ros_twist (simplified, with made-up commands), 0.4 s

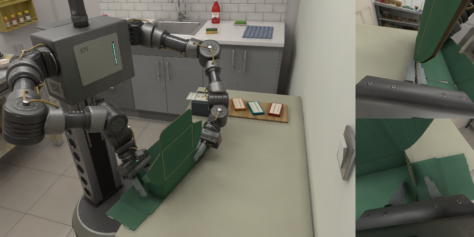R 570 -206 28, 51 4 -86, 8 -100 0, 50. L 614 -5 46, 9 -94 -34, -100 -9 -2, 3. Base. Camera 1109 -655 734, -56 64 -53, 77 63 -5

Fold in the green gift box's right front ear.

right_twist: {linear: {x: 0.057, y: 0.010, z: -0.027}, angular: {x: 0.00, y: 0.02, z: 0.00}}
right_gripper: {position: 0.050}
left_twist: {linear: {x: 0.000, y: 0.000, z: 0.000}, angular: {x: 0.00, y: 0.00, z: 0.00}}
left_gripper: {position: 0.000}
cmd_vel: {linear: {x: 0.000, y: 0.000}, angular: {z: 0.000}}
